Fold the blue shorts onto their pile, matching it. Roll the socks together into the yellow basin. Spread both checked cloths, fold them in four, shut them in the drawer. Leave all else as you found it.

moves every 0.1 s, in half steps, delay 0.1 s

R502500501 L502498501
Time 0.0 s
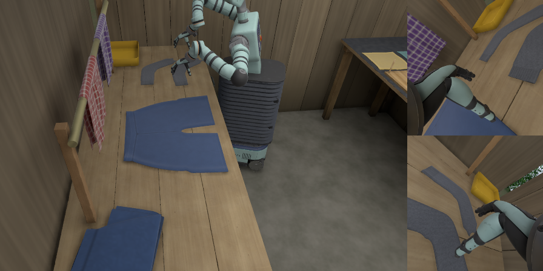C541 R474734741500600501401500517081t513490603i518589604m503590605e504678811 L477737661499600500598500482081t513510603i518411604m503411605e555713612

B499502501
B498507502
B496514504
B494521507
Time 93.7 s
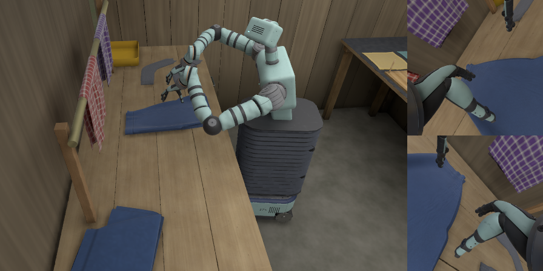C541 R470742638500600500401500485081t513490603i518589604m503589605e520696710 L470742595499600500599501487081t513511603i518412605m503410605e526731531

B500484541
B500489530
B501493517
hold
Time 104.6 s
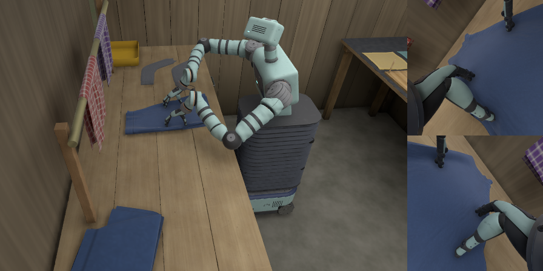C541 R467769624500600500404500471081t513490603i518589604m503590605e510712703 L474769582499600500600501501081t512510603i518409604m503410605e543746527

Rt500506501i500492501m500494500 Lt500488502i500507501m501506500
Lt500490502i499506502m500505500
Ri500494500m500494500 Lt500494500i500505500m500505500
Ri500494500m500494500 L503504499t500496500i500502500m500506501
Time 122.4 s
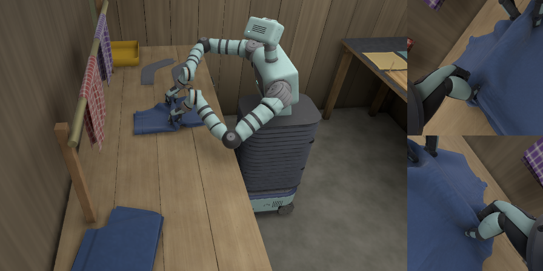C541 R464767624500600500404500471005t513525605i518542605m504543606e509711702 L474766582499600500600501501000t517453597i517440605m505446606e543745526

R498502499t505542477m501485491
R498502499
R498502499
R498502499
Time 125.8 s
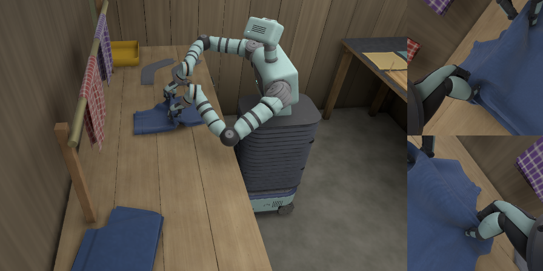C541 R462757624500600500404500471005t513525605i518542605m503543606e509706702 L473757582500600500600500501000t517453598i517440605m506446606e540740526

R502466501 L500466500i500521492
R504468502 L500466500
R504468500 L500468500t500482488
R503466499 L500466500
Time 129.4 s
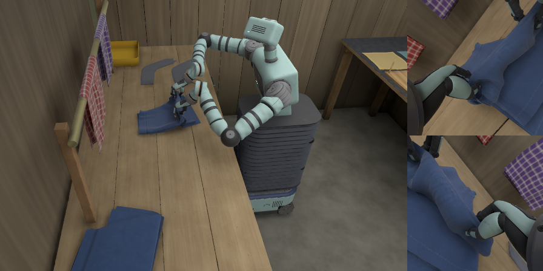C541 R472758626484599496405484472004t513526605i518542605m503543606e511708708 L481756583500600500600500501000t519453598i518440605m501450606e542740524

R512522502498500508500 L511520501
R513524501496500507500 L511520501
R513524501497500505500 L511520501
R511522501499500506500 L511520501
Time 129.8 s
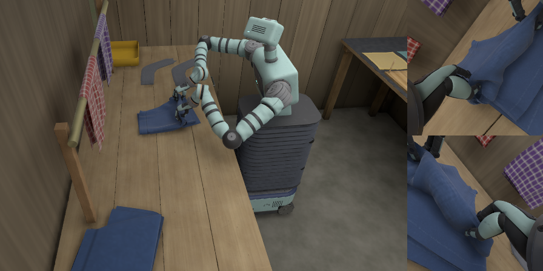C541 R474763626479598493406478472004t513526605i518542605m503543606e512713709 L483761583500600500600500501000t519453598i518440605m501450606e544743524

R509518500499500506500 L509516500
R508514502500500504500 L506512501
R504510502499500502500
hold
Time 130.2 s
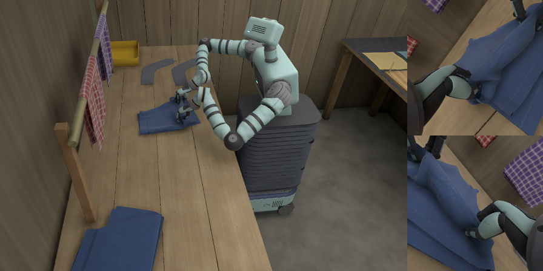C541 R476766626475597493407474472004t513526605i518542605m503543606e512715710 L484764583500600500600500501000t519453598i518440605m501450606e545745523

hold
hold
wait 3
R497504501t503533485i498484491m501492495
R496504500t501509496i500507500m500509499
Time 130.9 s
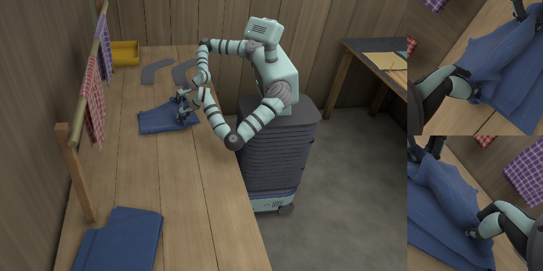C541 R475766626475597492407474472005t513526605i518542605m503544606e512715710 L484764583500600500600500501000t519453598i518440605m501450606e545745523

R494504499t500490499i500520500m500520500
R494502499t499484499i500522499m500517499
R494500499t499481500i499521498m500518499
R496498498t500490500i499516498m500514499
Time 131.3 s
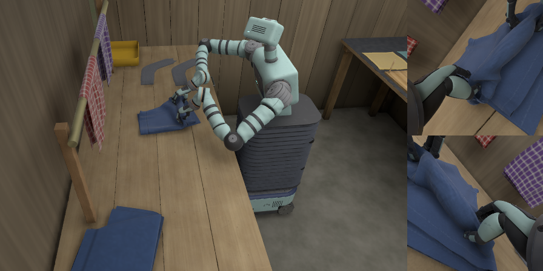C541 R474766626476597492407474473037t513514604i518564605m503563605e512716709 L484764583500600500600500501000t519453598i518440605m501450606e545745523

R496498498t500498501i499510499m500508500 L503502499
R496498498t500501500m500501500
R496498498t500502500i500499501m500497501e497492496
R496498500t500507499i501495501m500500501
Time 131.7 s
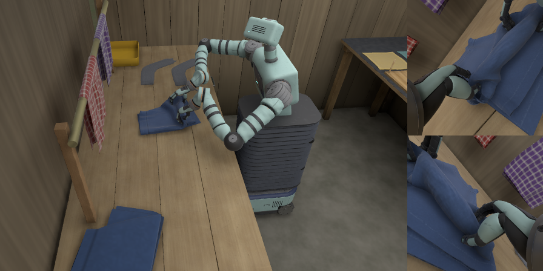C541 R473766625476597492407474472047t513512604i517573604m503569605e512715709 L484764583500600500600500501000t519453598i518440605m501450606e545745523

R497498501t501514498i501489501m500498500
Rt502521496i500485499m500496499
Rt501517496i500487499m500495499
Rt500508499i500493500m500495500
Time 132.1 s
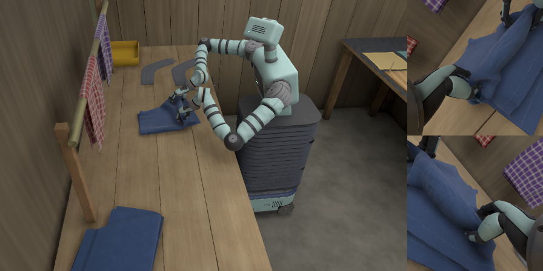C541 R472766625476597492407474472020t514530601i517558604m503565604e512714708 L484764583500600500600500501000t519453598i518440605m501450606e545745523

Rt500500501i500498500
Rt500497502i500501500
Rt500497501i500501500m500499500
Rt499497501
Rt499497501i500501500
Rt500497501
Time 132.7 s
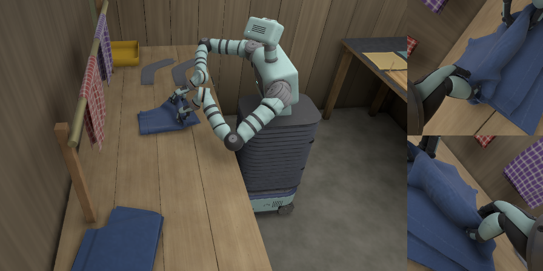C541 R472766625476597492407474473022t513525604i518559605m503562605e512714708 L484764583500600500600500501000t519453598i518440605m501450606e545745523

Ri500502501
Rt500498501
R501500498501500503500
R503498499497500510500
R504498500495500518500
R505500503493500521500
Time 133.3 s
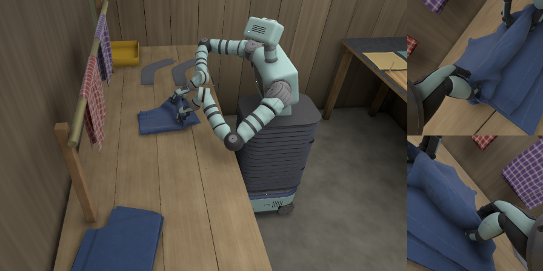C541 R472766625469595491409467473024t513524605i518560605m503562605e512716709 L484764583500600500600500501000t519453598i518440605m501450606e545745523

R506500501492500523500
R504498500494500524500
R504500500496500520500
R504500500496500511500t500494500i500501500m500498501
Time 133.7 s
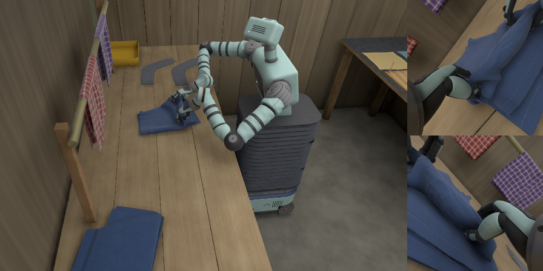C541 R473765625454588486416452475025t513524605i518560605m503562605e514722711 L484764583500600500600500501000t519453598i518440605m501450606e545745523

R503500499497500505500t500489500i500506500m500504501
R502500501t500489500i500507500m500505500
Rt500493500
Rm500502500
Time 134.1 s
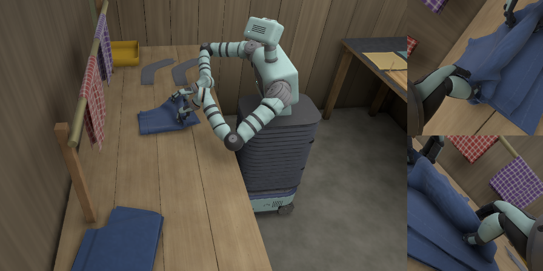C541 R473765625452586485417450476040t513513605i518566605m503566605e514723711 L484764583500600500600500501000t519453598i518440605m501450606e545745523

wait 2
Ri500504500m500504500
Ri500512500m500516500
hold
Ri500509500
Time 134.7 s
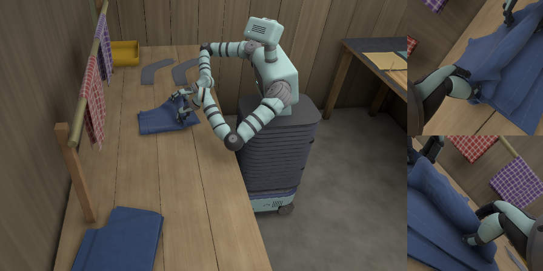C541 R473765625452586485417450476050t513512605i518574606m503576606e514723711 L484764583500600500600500501000t519453598i518440605m501450606e545745523

Ri500506500
Ri500504500
Ri500502500
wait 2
R500500500503500495500e496488495
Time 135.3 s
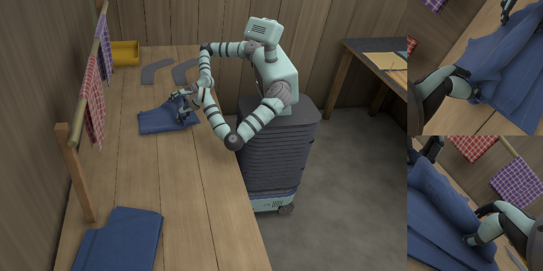C541 R473765625452586485417450476058t513512605i518583606m503583605e514723711 L484764583500600500600500501000t519453598i518440605m501450606e545745523

R500500500504500489500e492480493
R498500499505500482500
R496500498507500479500
R496500498508500477500
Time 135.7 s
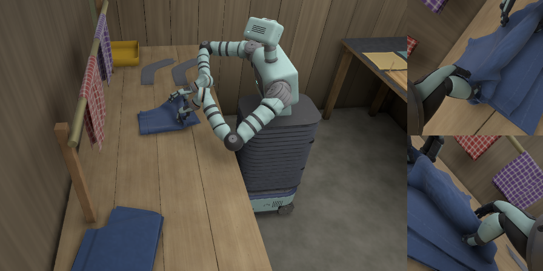C541 R472765625461591488413459474058t513512605i518583606m503583605e513718710 L484764583500600500600500501000t519453598i518440605m501450606e545745523

R498502499506500476500
R498500499506500476500
R498500499506500476500
R498500499507500474500
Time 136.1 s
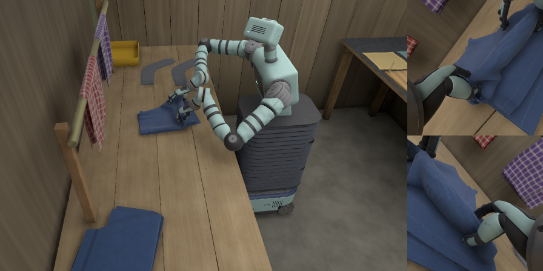C541 R472766625478597493407477472058t513512605i518583606m503583605e511714708 L484764583500600500600500501000t519453598i518440605m501450606e545745523

R498500499507500474500
R498502499508500477500
R498502499507500479500e494478483
R498502499506500481500
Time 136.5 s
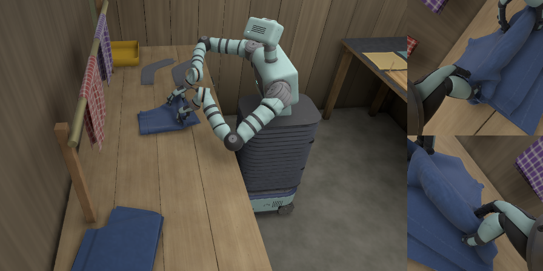C541 R472767625496600499404496472058t513512605i518583606m503583605e510709705 L484764583500600500600500501000t519453598i518440605m501450606e545745523

R498500499503500486500
hold
R502498501501500498500
R503500499
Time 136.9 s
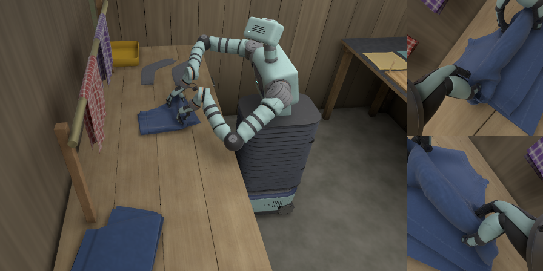C541 R472767625505600501404505472058t513512605i518583606m503583605e509708703 L484764583500600500600500501000t519453598i518440605m501450606e545745523

hold
Rt498488500
Rt497483500
Rt497484499
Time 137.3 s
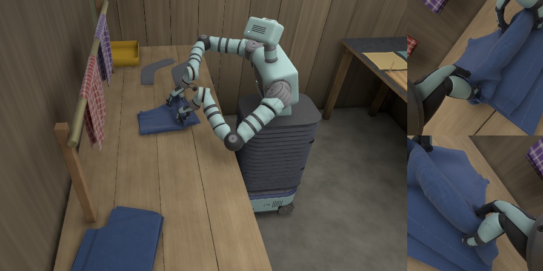C541 R472767625505600501404505472064t512506605i518583606m503583605e509708703 L484764583500600500600500501000t519453598i518440605m501450606e545745523

hold
Rt499496499
hold
hold
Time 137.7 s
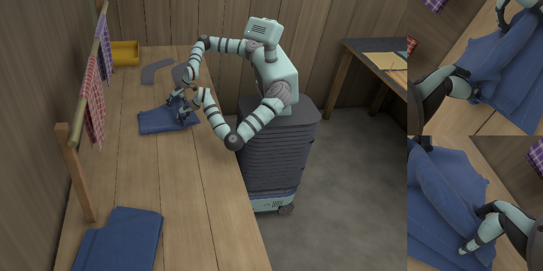C541 R472767625505600501404505472077t509493604i518583606m503583605e509708703 L484764583500600500600500501000t519453598i518440605m501450606e545745523

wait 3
R500496500504500489500
R498492499507500479500
R495490497507500474500
R495488497507500474500
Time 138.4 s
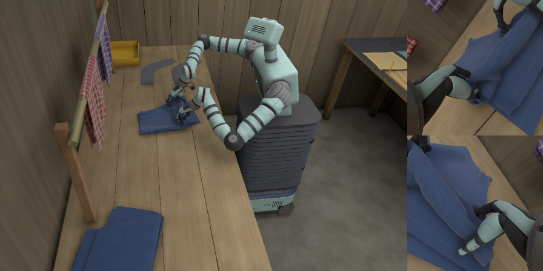C541 R471766625518598505406519472078t509493604i518583606m503583605e508706700 L484764583500600500600500501000t519453598i518440605m501450606e545745523

R498492499504500484500
hold
hold
hold
R500502500t503504501i500498500m500497500
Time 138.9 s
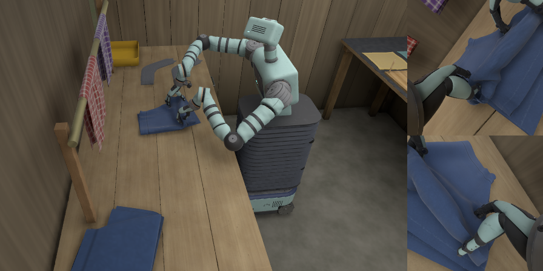C541 R471765625525597507407526473078t509493604i518583606m503583605e508705698 L484764583500600500600500501000t519453598i518440605m501450606e545745523

R496502498t503506501i500496500m500495500
R495502497m500495500
R496502498t501504500i500496500m500495500
R496502498t501503500i500496500m500495500
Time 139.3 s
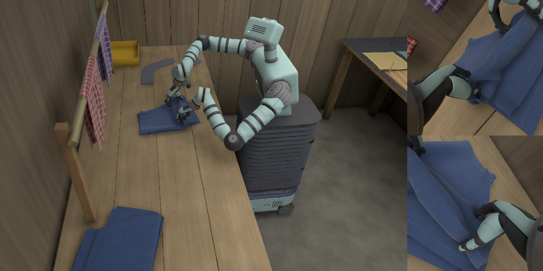C541 R470765624525597507407526473067t512499605i518578606m503577605e508705697 L484764583500600500600500501000t519453598i518440605m501450606e545745523

R496500498t501503500i500496500m500495500
R496500498t500503500i500496500m500495500
R494502499t500503500i500496500m500495500
R494502499t500503500i500496500m500495500
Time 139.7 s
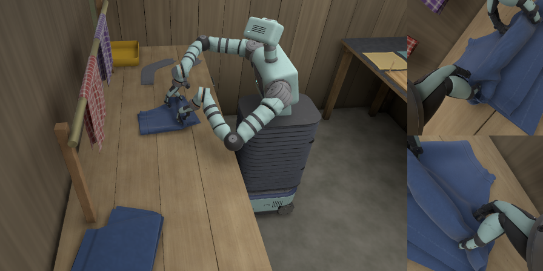C541 R469765624525597507407526473058t512502605i518573606m503572605e507706696 L484764583500600500600500501000t519453598i518440605m501450606e545745523

R496502498t500503500i500496500m500495500
R496502498t500503500i500496500m500495500
R496502500t500503500i500496500m500495500
R494500499t500503500i500496500m500495500
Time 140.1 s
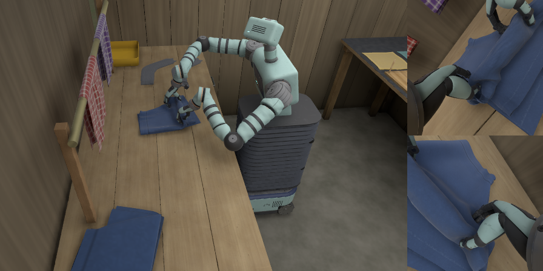C541 R467766624525597507407526473050t512505605i518568606m503566605e507706695 L484764583500600500600500501000t519453598i518440605m501450606e545745523

R495502497t500504500i500495500m500495500
R496502498i500495500m500495500
R496502498t500504500i500494500m500495500
R496502498t501504500i500494500m500495500
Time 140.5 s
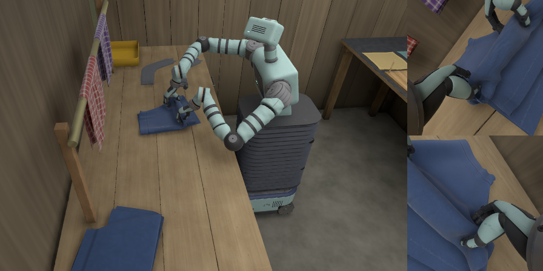C541 R466766623525597507407526473042t512507605i517562606m503560605e507707694 L484764583500600500600500501000t519453598i518440605m501450606e545745523

R496502500t501504500i500494500m500494500
R494502499t500505500i500494500m500494500
R495502497t500505500i500494500m500494500
R496502498t500505500i500494500m500494500
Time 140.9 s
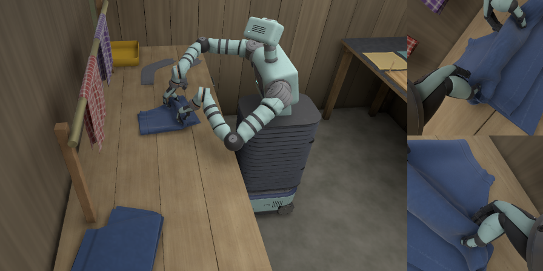C541 R465766623525597507407526473033t513509605i517555606m503554606e507707693 L484764583500600500600500501000t519453598i518440605m501450606e545745523

R496502498t500506500i500493500m500494500
R496502498t500507500i500493500m500494500
R496502500i500493499m500493499
R494502499t500508500i500492499m500493499
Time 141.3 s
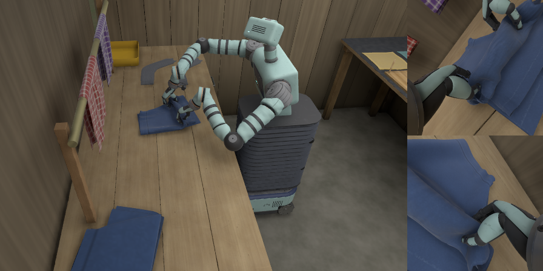C541 R463767622525597507407526473024t513512605i518549606m503548606e507708693 L484764583500600500600500501000t519453598i518440605m501450606e545745523

R496502498t500503500i500492499m500492499
R498502499i500493499m500493499
Ri500492498m500492499
Rt501523496i499489496m501493496
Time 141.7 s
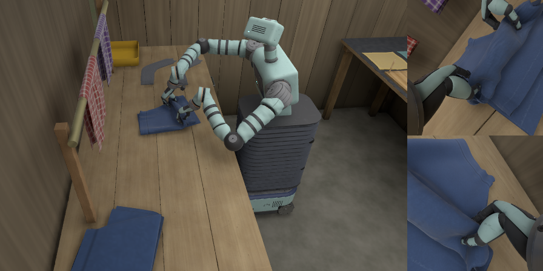C541 R462767622525597507407526473022t512508605i518543606m503543607e507708692 L484764583500600500600500501000t519453598i518440605m501450606e545745523

Rt503538490i498481491m501490493
Rt505548481i496475485m502486490
Rt505541482i497477485m502487492
Rt505541482i497476485m503486493
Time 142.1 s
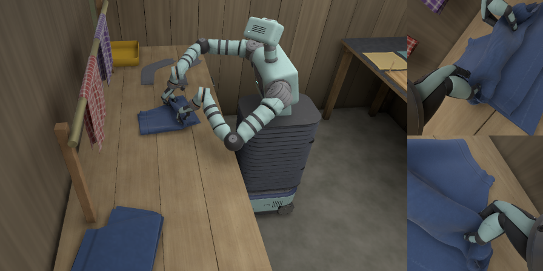C541 R462767622525597507407526473008t512519604i517539604m503540605e507708692 L484764583500600500600500501000t519453598i518440605m501450606e545745523

Rm502486492
Rt506541481i496476484m502485491
Rt506542480
hold
Rt506543480
L500500500
R502496501499500502500 L498494499
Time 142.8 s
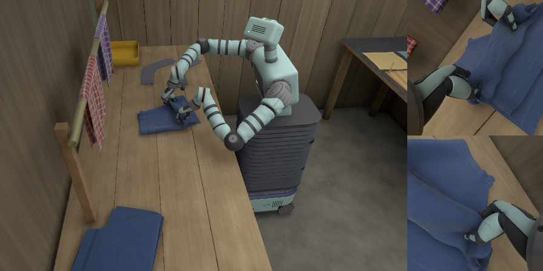C541 R462767622525597507407526473008t512519605i518539604m503540606e507708692 L484764583500600500600500501000t519453598i518440605m501450606e545745523

R502490501498500504500 L496488500
R499484502498500508500 L491480500
R499478502497500510500 L488472498
R499474502497500510500 L488468498
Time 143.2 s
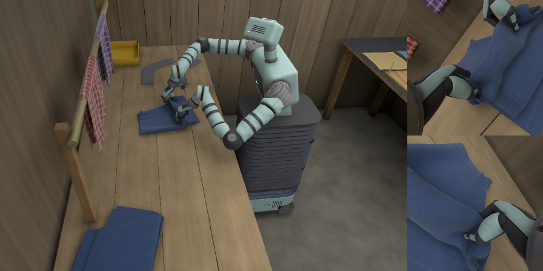C541 R462764622520598506406521472007t512520605i518539604m503540606e507706694 L482760583500600500600500501000t519453598i518440605m501450606e543742524

R499472502497500510500 L488470498
R500472500497500510500 L485470498
R500474500497500510500 L485470498
R499474502497500510500 L488470498
